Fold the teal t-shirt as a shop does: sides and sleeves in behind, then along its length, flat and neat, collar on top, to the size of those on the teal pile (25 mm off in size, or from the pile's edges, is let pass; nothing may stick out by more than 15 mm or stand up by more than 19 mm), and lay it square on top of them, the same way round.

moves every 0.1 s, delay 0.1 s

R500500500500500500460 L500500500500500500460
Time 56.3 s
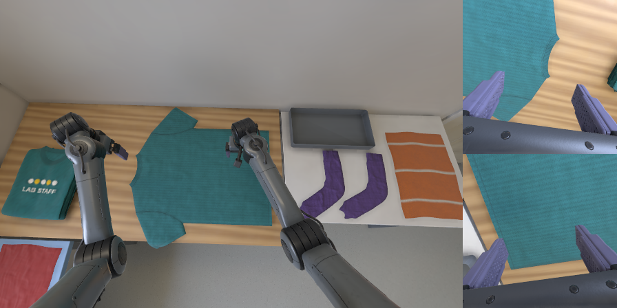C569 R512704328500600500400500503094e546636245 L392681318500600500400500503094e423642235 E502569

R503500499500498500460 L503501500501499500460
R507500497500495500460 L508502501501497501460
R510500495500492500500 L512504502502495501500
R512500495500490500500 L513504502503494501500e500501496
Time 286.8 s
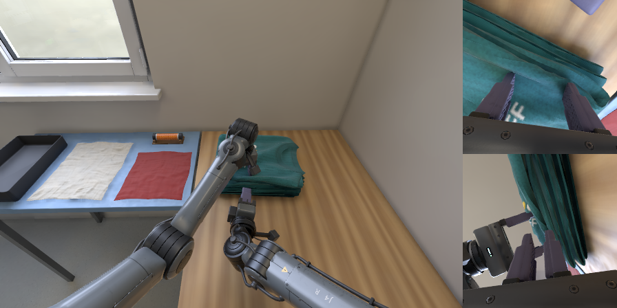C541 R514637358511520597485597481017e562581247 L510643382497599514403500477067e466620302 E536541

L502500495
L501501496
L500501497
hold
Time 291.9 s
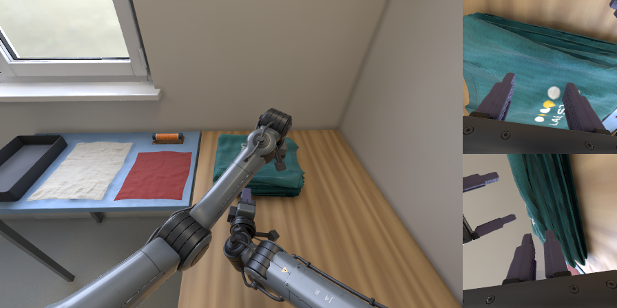C541 R514637358511520597485597481017e562581247 L532631382500597525400500501067e477609303 E536541

L500517503
L500515501
L500513500
L500511499
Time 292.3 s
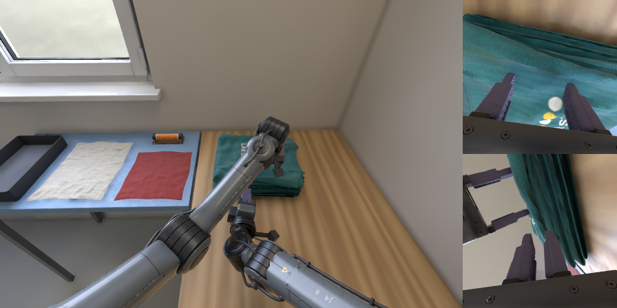C541 R514637358511520597485597481017e562581247 L532638383500597526400500501067e476611302 E536541

L500509499
L500507498
L500504497
L500502495
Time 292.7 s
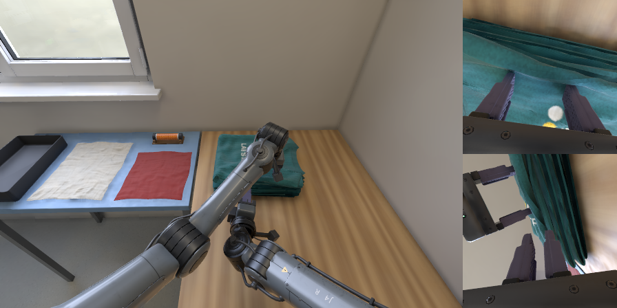C541 R514637358511520597485597481017e562581247 L532641382500597526400500501067e476613301 E536541

L500502494
L500502494
L500502495
L500502495
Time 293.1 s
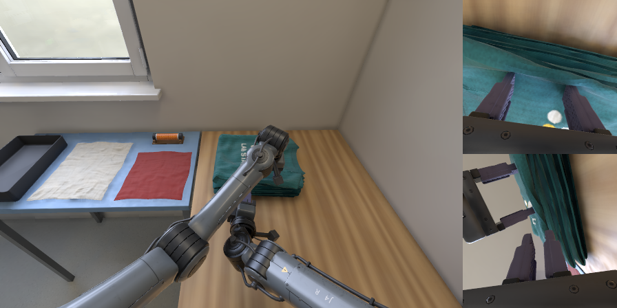C541 R514637358511520597485597481017e562581247 L532642380500597526400500501067e475615300 E536541

L500502495
L500503496
L500503497
L500502498
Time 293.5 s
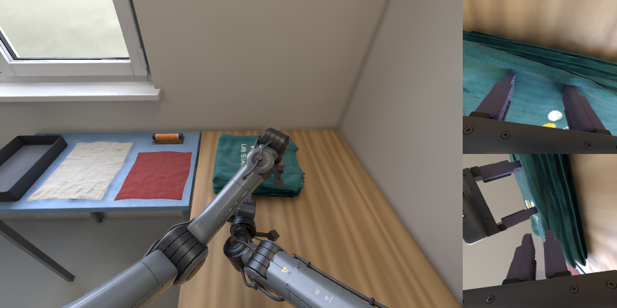C541 R514637358511520597485597481017e562581247 L532643378500597526400500501067e474617299 E536541

L500502499
hold
L500501499
hold
hold
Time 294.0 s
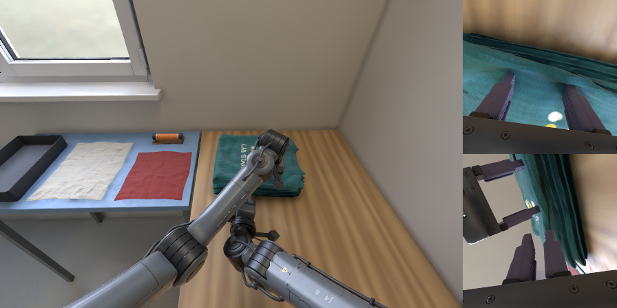C541 R514637358511520597485597481017e562581247 L532644377500597526400500501067e474618299 E536541

hold
L500497500
L500493500
L500490500
L500488500
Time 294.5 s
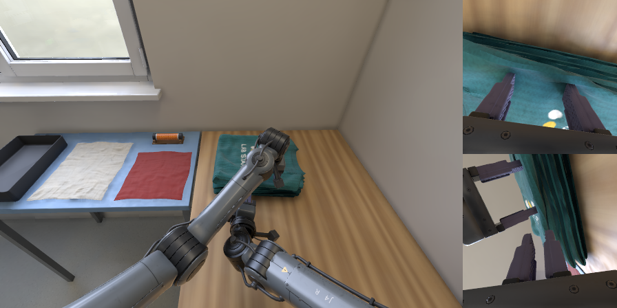C541 R514637358511520597485597481017e562581247 L532641377500597526400500501067e474617299 E536541

L500486500
L500486500
L500485500502500500500
L499484501503500500500
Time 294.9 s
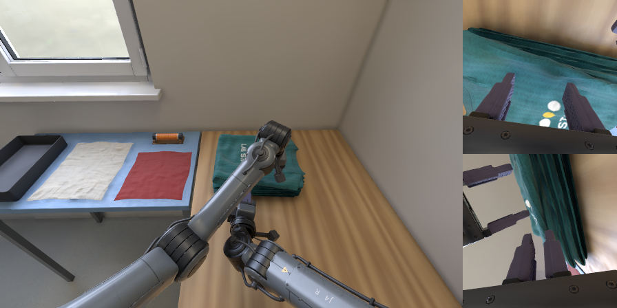C541 R514637358511520597485597481017e562581247 L532636377500597526400500501067e475615300 E536541

L497484501504499500500
L496484501504499500500
L495485501505499500500
L494485502505499500500
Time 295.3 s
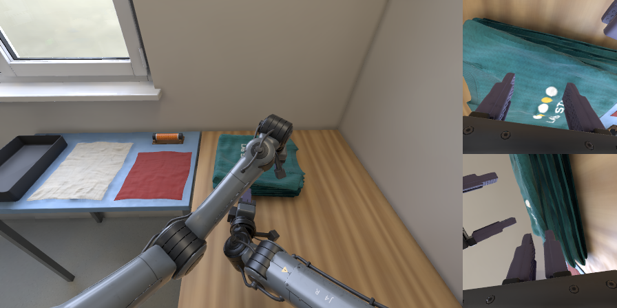C541 R514637358511520597485597481017e562581247 L530628378500594533400500499067e473615302 E536541

L492487502504499500500
L492487502504499500500
L492489502504499500500
L492490502503499500500
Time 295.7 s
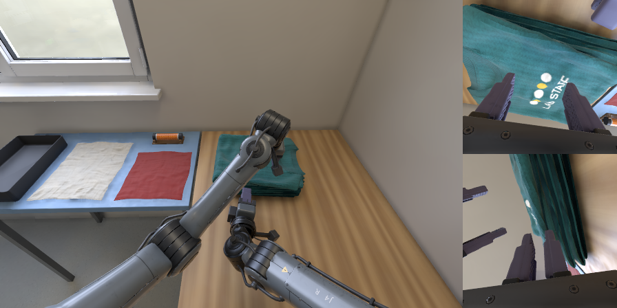C541 R514637358511520597485597481017e562581247 L527622379500592539400500498067e470615303 E536541

L493492502502500500500
L494493502502500500500
hold
L499499500
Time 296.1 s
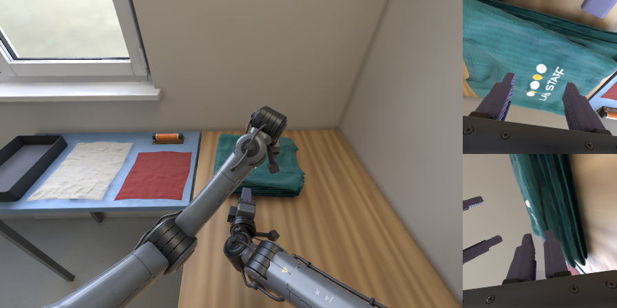C541 R514637358511520597485597481017e562581247 L524619380500591542400501498067e468616304 E536541

hold
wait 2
L497500504501500500500
L494500508502500500500
L491501511503500500500
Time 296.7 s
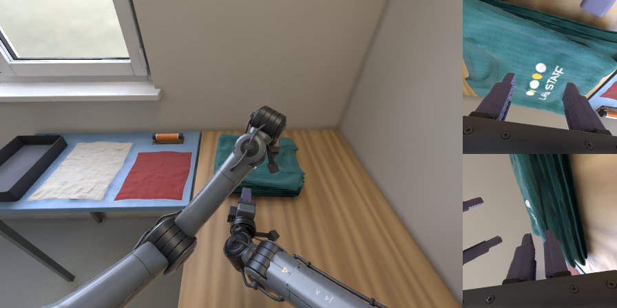C541 R514637358511520597485597481017e562581247 L523619381499590543400501498067e467616304 E536541

L489501512504501500500
L488501513504501500500
L488501515504501500500
L487501516504501500500
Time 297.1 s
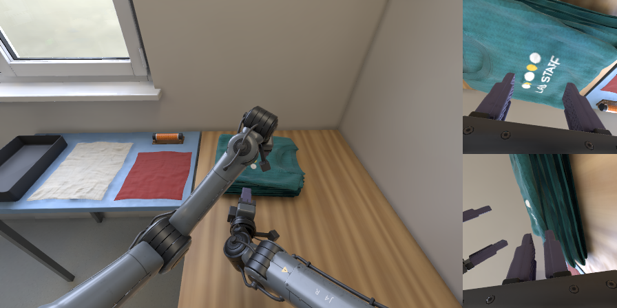C541 R514637358511520597485597481017e562581247 L519619386500588548400501499067e463617305 E536541

L486501516504500501500
L486501516504500500500
L487501515504501500500
L488501514504501500500
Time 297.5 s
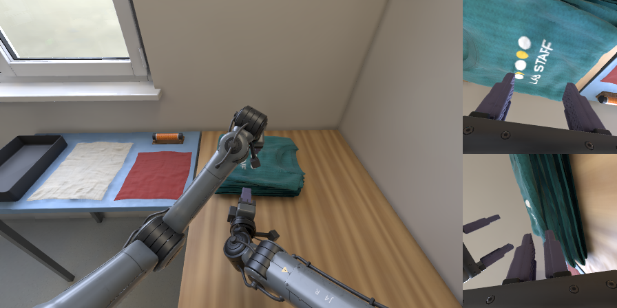C541 R514637358511520597485597481017e562581247 L513620392500585552400500499067e460618306 E536541

L490500512503501500500
L491500510503501500500
L493500509
L495501505501500500500
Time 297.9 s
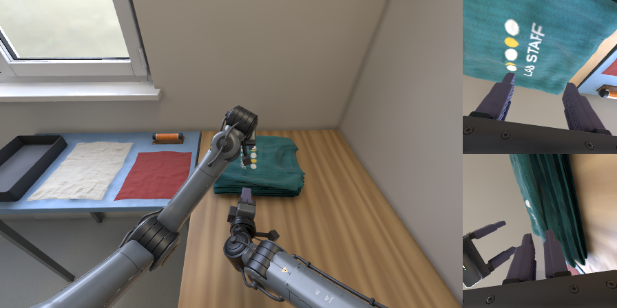C541 R514637358511520597485597481017e562581247 L509620398501583556400500501067e457619307 E536541

hold
hold
hold
hold
hold
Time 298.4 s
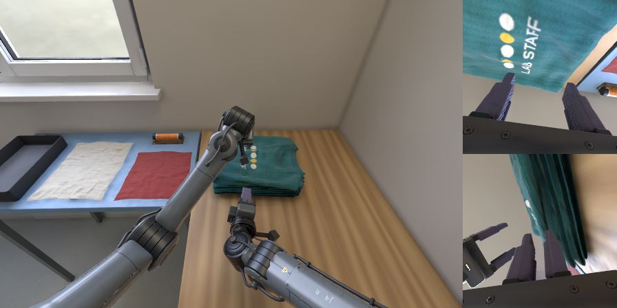C541 R514637358511520597485597481017e562581247 L507620399501582557400500501067e456619307 E536541

L499500500 B501499500
L497500500 B502497500
L494500500 B503495500
L492500500 B505494500
L490500500 B506492500
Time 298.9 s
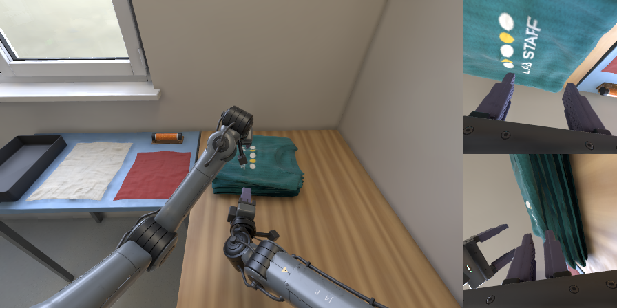C541 R514637358511520597485597481017e562581247 L506620399501582557400500501067e455619307 E536541

L489499501 B507490500
L487500500 B508489500
L486501499 B508489500
L485500500 B509488499
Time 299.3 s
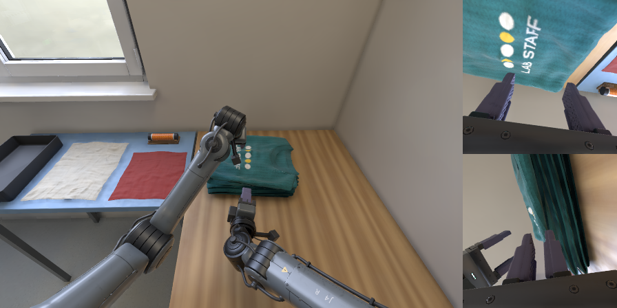C541 R514637358511520597485597481017e563581247 L500620399501582557400500501067e452622306 E536541

L484499500 B509488499
L486500500 B509488500
L486500500 B509488500
L486500500 B508489500
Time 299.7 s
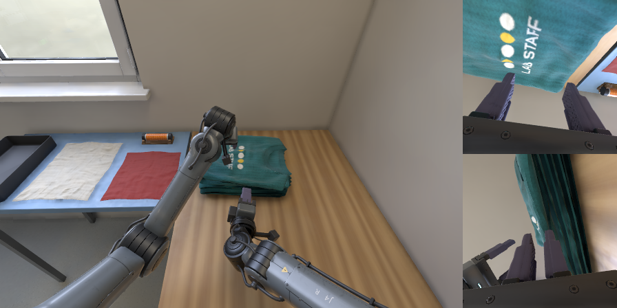C541 R514637358511520597485597481017e562581247 L494620399501582557400500501067e450624305 E536541

L487500500 B507490500
L488500500 B506491500
L490500500 B506493500
L493500500 B505494500
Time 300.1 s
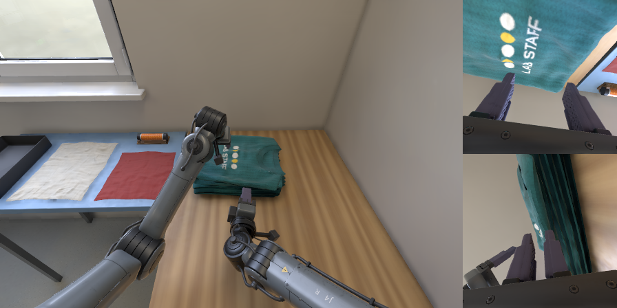C541 R514637358511520597485597481017e562581247 L488620399501582557400500501067e447625304 E536541

L495500500 B503496500
hold
L496501499 B500499499
L493500500500499500500 B500500497
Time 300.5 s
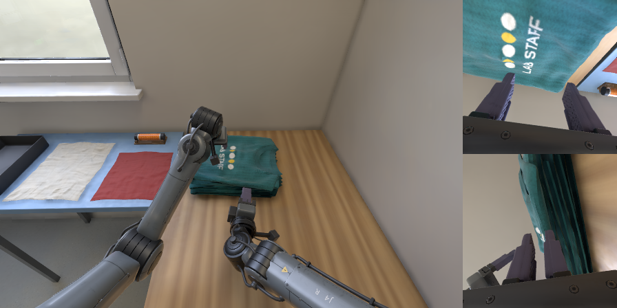C541 R514637358511520597485597481017e562581247 L486620399501582557400500501067e446626304 E536541

L492500501500498500500 B500500495
L490500501500498500500 B500500493
L485500500500498500500 B500500490
L481500499500498500500 B500500487
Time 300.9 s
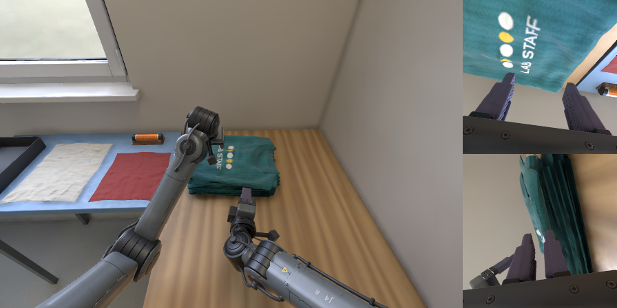C541 R514637358511520597485597481017e562581247 L483620399500582557400500499067e445627304 E536541

L478500500500497500500 B500500485
L476500500500496500500 B500500483
L473500500500496500500 B500500482
L471500499500496500500 B500500480
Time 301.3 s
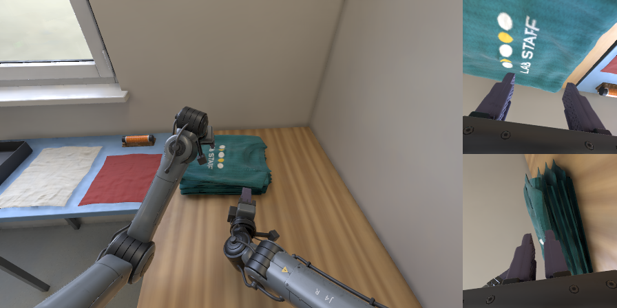C541 R514637358511520597485597481017e563581246 L472620399497582557400501494067e440629303 E536541

L469500498500496500500 B500500479
L468500497500495500500 B500500478
L468500497500495500500 B500500478
L467500497500495501500 B500500477
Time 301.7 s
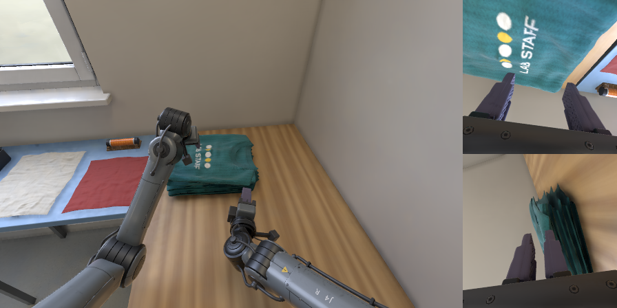C541 R514637358511520597485597481017e563581246 L458620398493582557401501487067e434631301 E536541

L467500496500495500500 B500500477
L467500495500495500500 B500500478
L468500494500496500500 B500500479
L470500494500496500500 B500500479
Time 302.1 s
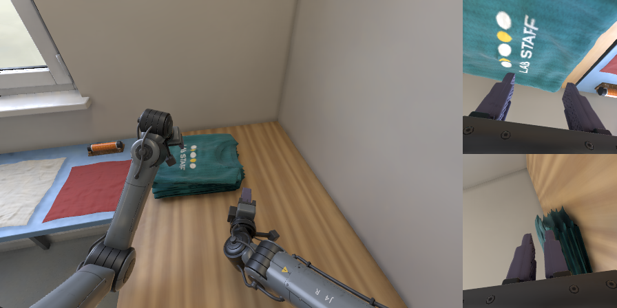C541 R514637358511520597485597481017e563581246 L443620396489582556402500480067e428633299 E536541

L473500495500496500500 B500500480
L475500495500496501500 B500500482
L477501495500496501500 B500500484
L479500495500497500500 B500500486
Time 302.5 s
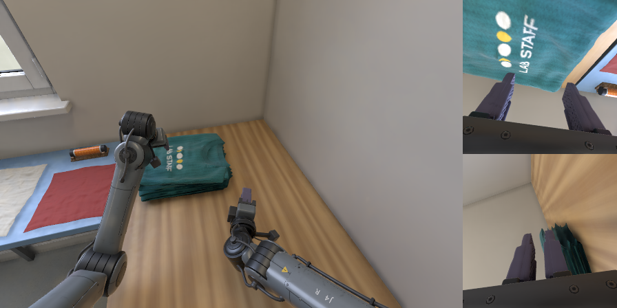C541 R514637358511520597485597481017e563581247 L431620393485582556403500474067e423634296 E536541

L483500495499498500500 B500500488
L487500496499498500500 B500500490
L490500498 B500500492
L493500499500499500500 B500500495
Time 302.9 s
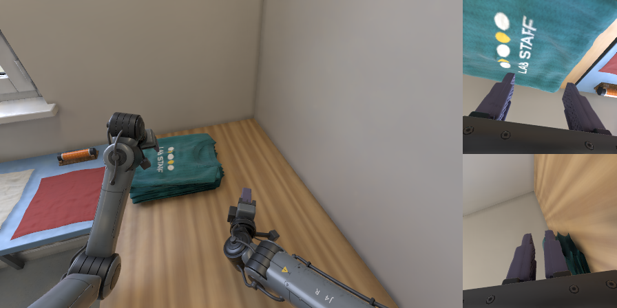C541 R514637358511520597485597481017e562581247 L425620392483582554404500471067e421635295 E536541

L497500499
hold
hold
hold
